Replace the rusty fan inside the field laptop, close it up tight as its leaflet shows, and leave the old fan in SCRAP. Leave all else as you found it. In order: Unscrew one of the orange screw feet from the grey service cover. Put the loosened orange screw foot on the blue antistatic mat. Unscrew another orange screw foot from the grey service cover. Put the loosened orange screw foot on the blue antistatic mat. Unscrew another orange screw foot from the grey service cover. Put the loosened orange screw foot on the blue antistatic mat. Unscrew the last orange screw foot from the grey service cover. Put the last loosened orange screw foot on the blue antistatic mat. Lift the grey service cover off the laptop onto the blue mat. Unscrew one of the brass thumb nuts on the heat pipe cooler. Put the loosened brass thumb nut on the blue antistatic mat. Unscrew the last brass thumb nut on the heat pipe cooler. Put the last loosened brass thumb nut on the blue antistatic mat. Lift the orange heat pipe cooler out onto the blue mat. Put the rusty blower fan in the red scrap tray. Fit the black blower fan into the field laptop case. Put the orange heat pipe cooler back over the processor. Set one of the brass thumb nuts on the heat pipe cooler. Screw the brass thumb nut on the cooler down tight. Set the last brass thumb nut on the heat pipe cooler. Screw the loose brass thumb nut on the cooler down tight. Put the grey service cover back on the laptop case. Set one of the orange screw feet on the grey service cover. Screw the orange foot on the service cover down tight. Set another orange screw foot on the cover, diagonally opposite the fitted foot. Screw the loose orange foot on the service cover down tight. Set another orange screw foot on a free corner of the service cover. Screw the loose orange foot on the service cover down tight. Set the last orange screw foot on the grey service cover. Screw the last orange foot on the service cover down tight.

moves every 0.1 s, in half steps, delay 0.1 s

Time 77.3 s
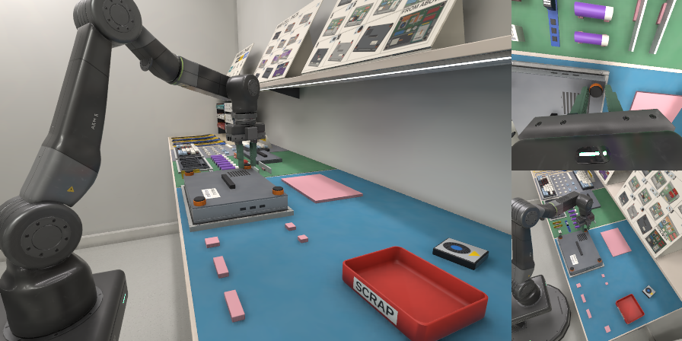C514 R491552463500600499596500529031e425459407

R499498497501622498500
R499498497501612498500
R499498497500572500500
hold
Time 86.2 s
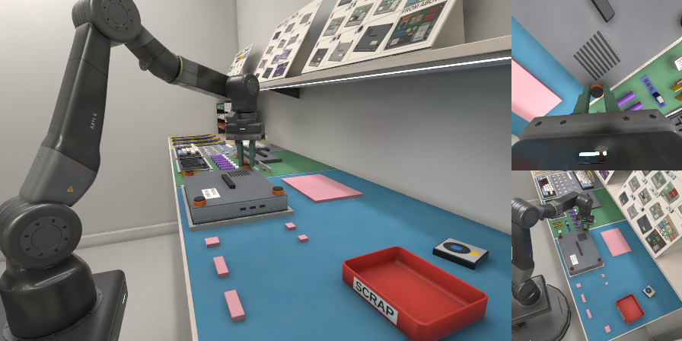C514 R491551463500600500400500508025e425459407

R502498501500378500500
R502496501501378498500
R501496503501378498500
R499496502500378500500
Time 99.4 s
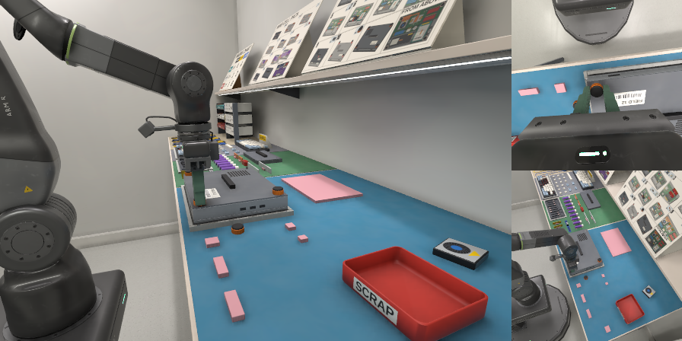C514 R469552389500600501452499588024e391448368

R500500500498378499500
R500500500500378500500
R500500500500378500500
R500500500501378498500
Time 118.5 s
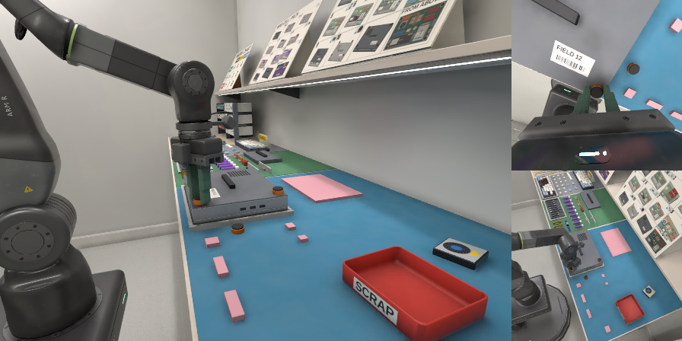C514 R469551389500600500588500452024e391448368

R501500498500378500500
R501500498501378498500
R503500499501378498500
R503500499500378500500
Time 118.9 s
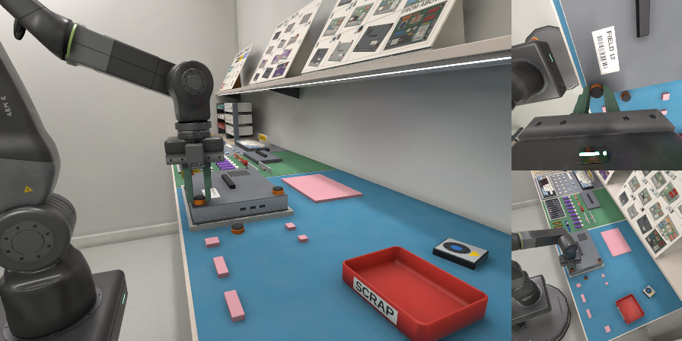C514 R469551389500600500592500539024e391448368

R503500499498378499500
R503500499501378498500
R504500499500378500500
R504500499500378500500
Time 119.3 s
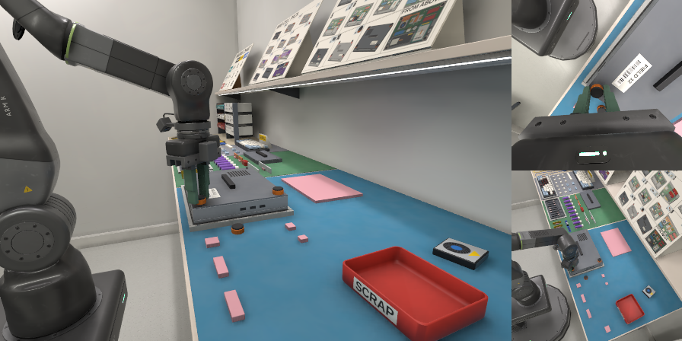C514 R468551389499600500528500596024e391448368

R504500501501378498500
R504500501501378498500
R504500501501378498500
R504500501501378498500
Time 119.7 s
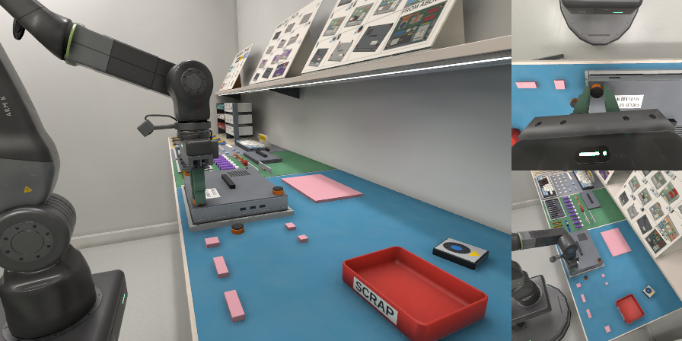C514 R468551388500600500442500582024e390448368

R503500503501378498500
R503500503500378500500
R503500503500378500500
R503500503502378501500
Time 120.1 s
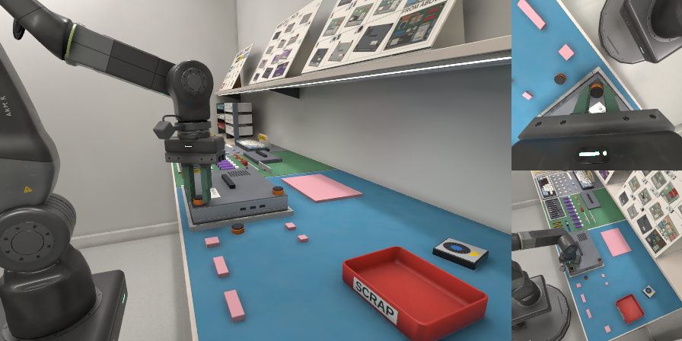C514 R469551388500600499400500506024e391448368

R502500505502378501500
R501500504502378501500
R501500504502376501500
R501498504502378501500
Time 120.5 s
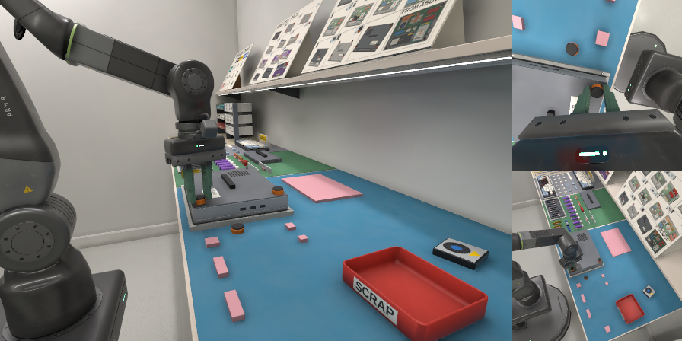C514 R469551388500600499433500425024e391448368

R499498504500378500500
R499498502500378500500
R499498502502386501500
R499498502502428501500
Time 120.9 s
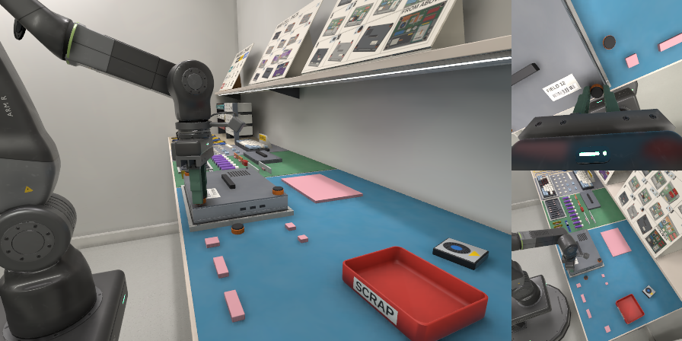C514 R469551389500600500514500401024e391448368

R499500502500472500500
hold
hold
R499500502502508501510
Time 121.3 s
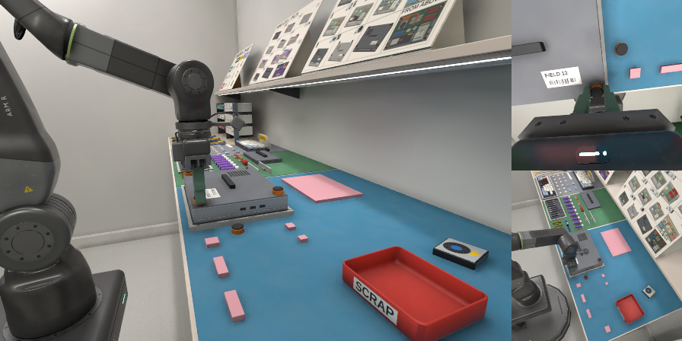C514 R469551389500600499527499404024e391448368

R499500502502520501507
R499500502500560500500
R500500500500598500500
R498500499500618500500
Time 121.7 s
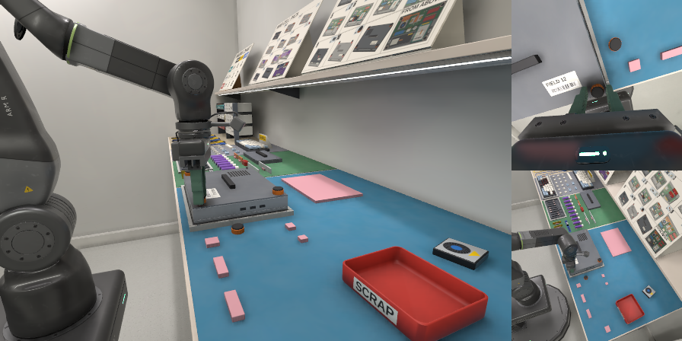C514 R469551389500600500486500401034e391448368

R498500499500622500500
R500500500500622500500
R500500500500622500500
R500500500500622500500
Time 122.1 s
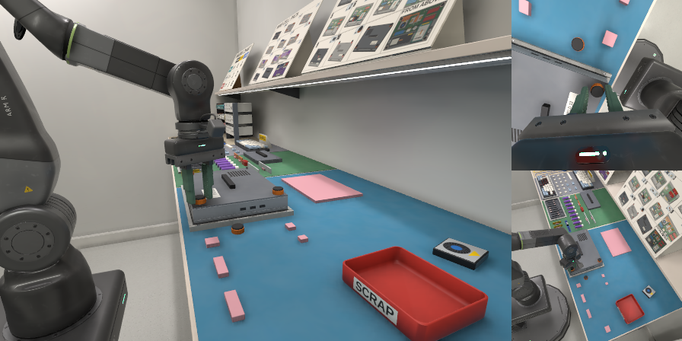C514 R469551389500600500414500449031e391448368

R500500500500622500500
R500500500500622500500
R500500500500622500500
R500500500500622500500
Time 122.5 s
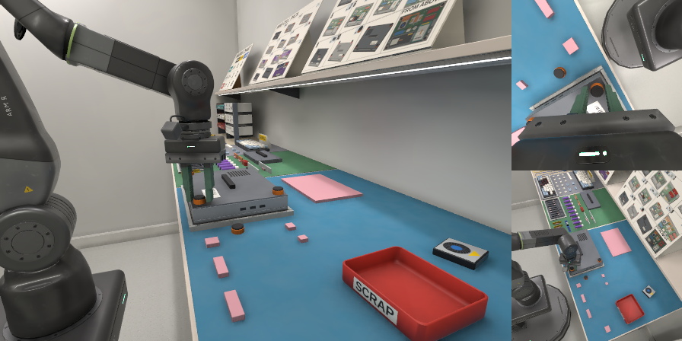C514 R469551389500600500406500535031e391448368

R500500500500622500500
R500500500500622500500
R500500500500622500500
R500500500500622500500
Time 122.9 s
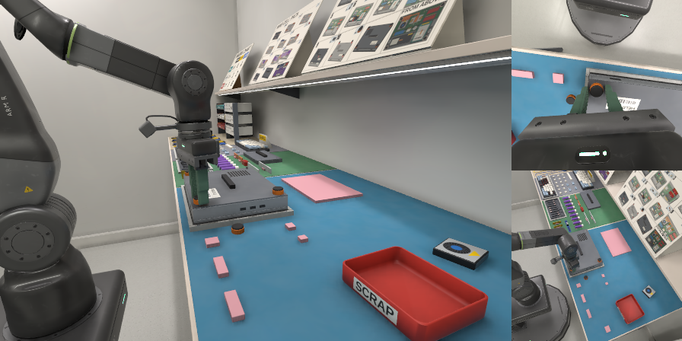C514 R469552389500600500469500595031e391448368

R500500500500622500500
R500498500500622500500
R498498499500622500500
R498500499500622500500
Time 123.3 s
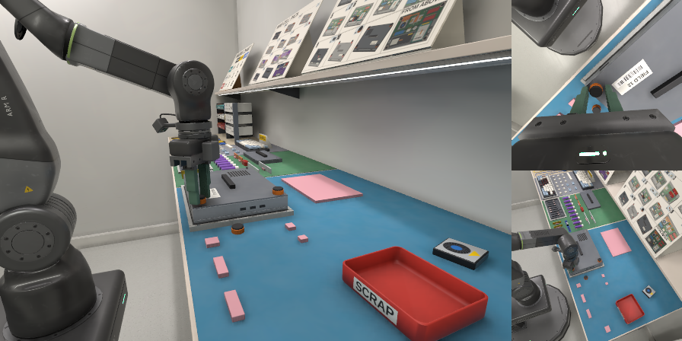C514 R469551389500600500555500584031e391448368

R500500500500622500500
R500500500500622500500
R500500500500614500500
R500500500501572498500
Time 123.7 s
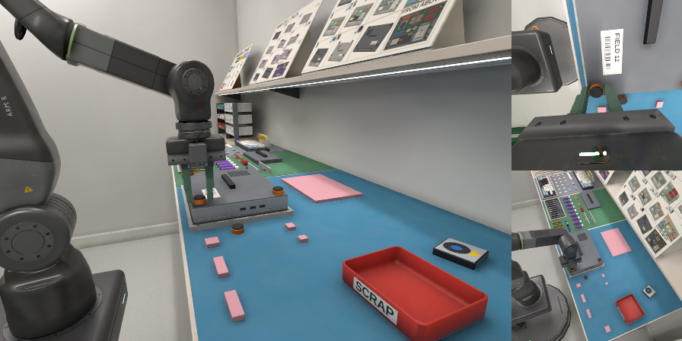C514 R469551389500600500599500511031e391448368

hold
R500500500500504500500
hold
hold
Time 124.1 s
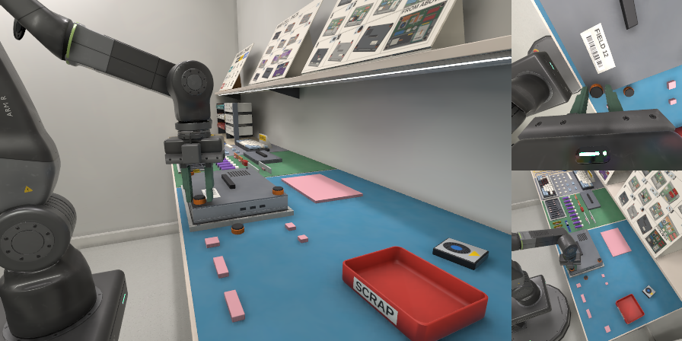C514 R469552389500600500600500499031e391448368

R500498500500494500489
R500498500500480500500
R500500500500442500500
R500500500500402500500
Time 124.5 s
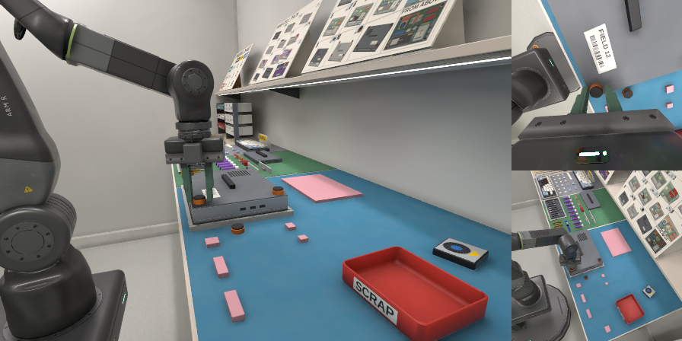C514 R469551389500600500598500519025e391448368

R502500501500382500500
R502500501500378500500
R502500501500378500500
R502500501501378498500
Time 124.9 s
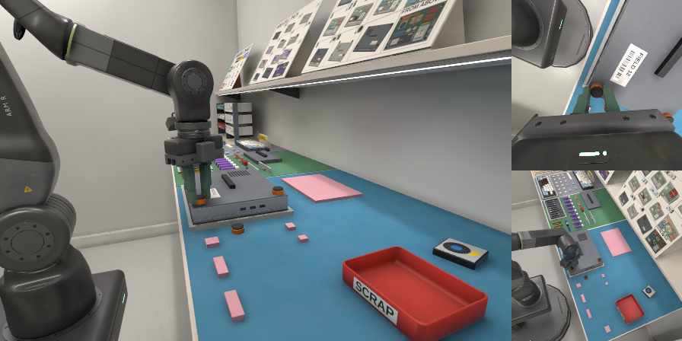C514 R469551389500600500549500587025e391448368

R502500501500378500500
R502500501500376500500
R502500501500376500500
R504500501500378500500
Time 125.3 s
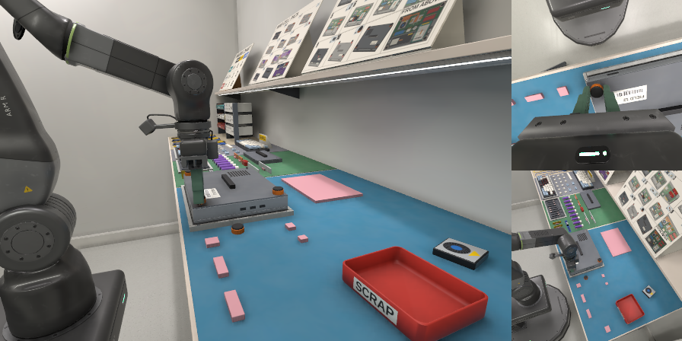C514 R469551388500600500462500592025e390448368

R504500501502378501500
R503500503503378499500
R501500503501378498500
R501500503501378498500
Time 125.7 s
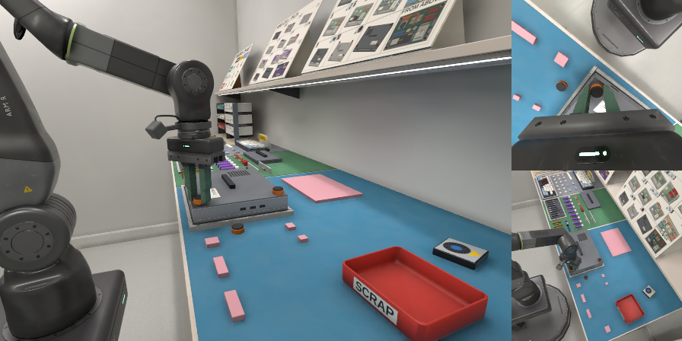C514 R469551388500600500404500528025e390448368

R501500503500376500500
R501500503500376500500
R501500503500378500500
R502500501502378501500
